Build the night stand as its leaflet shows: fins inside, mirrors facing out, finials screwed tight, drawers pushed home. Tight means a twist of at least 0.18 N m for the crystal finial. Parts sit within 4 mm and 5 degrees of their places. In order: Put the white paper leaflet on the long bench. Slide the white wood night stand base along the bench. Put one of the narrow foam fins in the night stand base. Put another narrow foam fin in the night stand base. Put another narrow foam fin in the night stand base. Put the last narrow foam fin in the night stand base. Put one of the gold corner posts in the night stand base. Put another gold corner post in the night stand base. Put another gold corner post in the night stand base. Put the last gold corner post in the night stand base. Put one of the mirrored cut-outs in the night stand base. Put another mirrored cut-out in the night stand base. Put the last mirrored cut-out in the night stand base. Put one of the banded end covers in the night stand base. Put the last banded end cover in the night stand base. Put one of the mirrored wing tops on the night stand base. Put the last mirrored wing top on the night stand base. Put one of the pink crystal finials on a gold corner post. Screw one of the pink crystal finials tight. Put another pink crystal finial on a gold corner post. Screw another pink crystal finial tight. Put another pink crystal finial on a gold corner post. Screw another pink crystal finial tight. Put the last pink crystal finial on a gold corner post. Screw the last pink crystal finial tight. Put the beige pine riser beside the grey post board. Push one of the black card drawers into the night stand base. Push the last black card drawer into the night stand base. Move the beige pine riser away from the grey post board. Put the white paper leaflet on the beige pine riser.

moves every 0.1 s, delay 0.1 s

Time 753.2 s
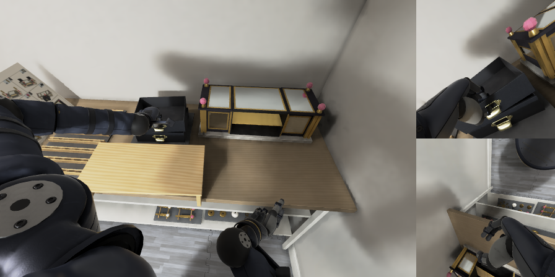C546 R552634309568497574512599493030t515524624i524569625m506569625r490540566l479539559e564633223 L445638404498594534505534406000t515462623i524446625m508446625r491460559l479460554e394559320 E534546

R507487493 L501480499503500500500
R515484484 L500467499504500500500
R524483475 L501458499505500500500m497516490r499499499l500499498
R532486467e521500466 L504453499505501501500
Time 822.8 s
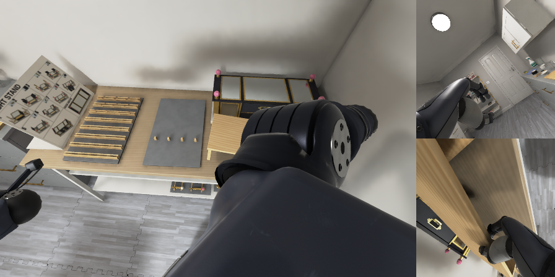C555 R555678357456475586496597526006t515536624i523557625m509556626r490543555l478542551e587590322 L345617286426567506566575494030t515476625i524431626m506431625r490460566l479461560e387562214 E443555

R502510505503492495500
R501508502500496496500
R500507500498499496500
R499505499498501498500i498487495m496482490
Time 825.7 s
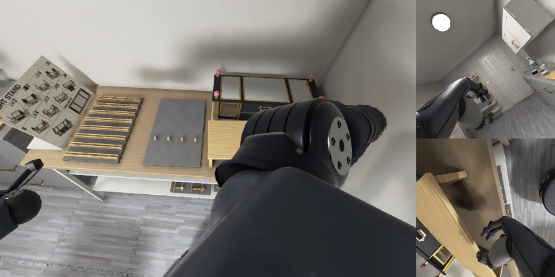C555 R565684343449496586509599510031t515524625i524569625m506569626r490540566l479539560e589587321 L345617286426567506566575494030t515476625i524431626m506431625r490460566l479461560e387562214 E443555

hold
R499493498
R497486494
R493480485
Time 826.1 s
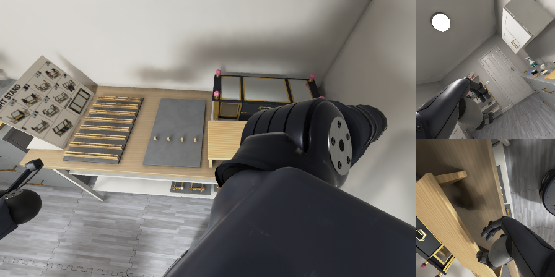C555 R564682342449496586509599510031t515524625i524569625m506569626r490540566l479539560e590585322 L345617286426567506566575494030t515476625i524431626m506431625r490460566l479461560e387562214 E443555

R488478474
R483480462e503500494
R480485455
R480491456
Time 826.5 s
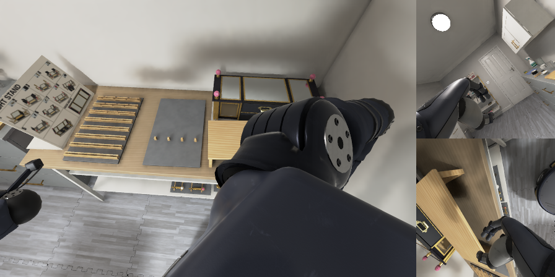C555 R559674329449497586509599509031t515524625i524569625m506569626r490540566l479539560e592585320 L345618286426567506566575494030t515476625i524431626m506431625r490460566l479461560e387562214 E443555

R482495461
R486497471
R491499481
R496500491
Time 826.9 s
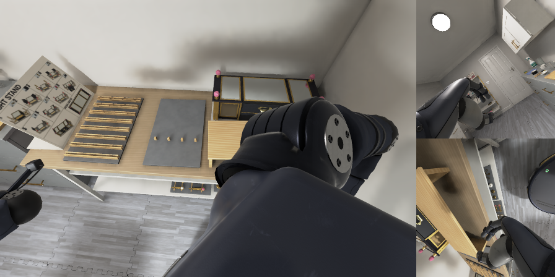C555 R552672316450496586509599510031t515524625i524569625m506569626r490540566l479539560e593589314 L345618286426567506566575494030t515476625i524431626m506431625r490460566l479461560e387562214 E443555

R499500497
hold
R500500500
B500500502
B500500510
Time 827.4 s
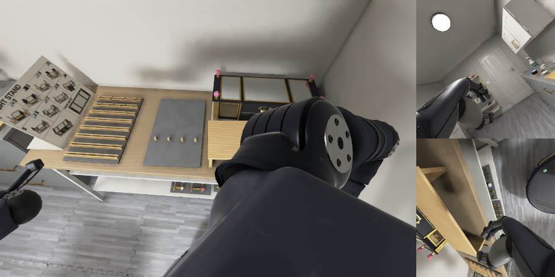C555 R551672313449496586509599510031t515524625i524569625m506569626r490540566l479539560e593590312 L345618286426567506566575494030t515476625i524431626m506431625r490460566l479461560e387562214 E443555

B500500523
L499500499 B500500531
B500500526
B501500512
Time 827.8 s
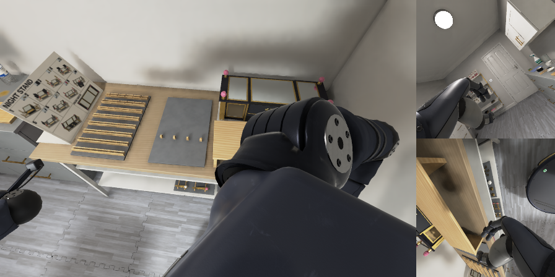C555 R551672313449496586509599510031t515524625i524569625m506569626r490540566l479539560e592590312 L345618286426567506566575494030t515476625i524431626m506431625r490460566l479461560e387562213 E443555

B506500501
L502499502 B514500498
B523500499
B531500500
